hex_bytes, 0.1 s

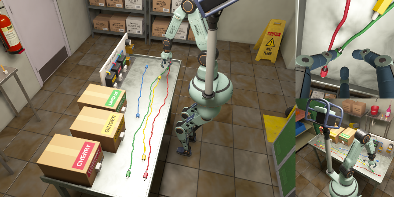R 149 1083 1550, -1 99 12, -94 -5 35, 35, tips 0 -25 147, 22 12 147, -22 12 147. Base. Camera 1154, 0 69 72, 100 0 0

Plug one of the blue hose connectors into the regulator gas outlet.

8158D77A27F58027C0C1F800800800800800800800800800800800800
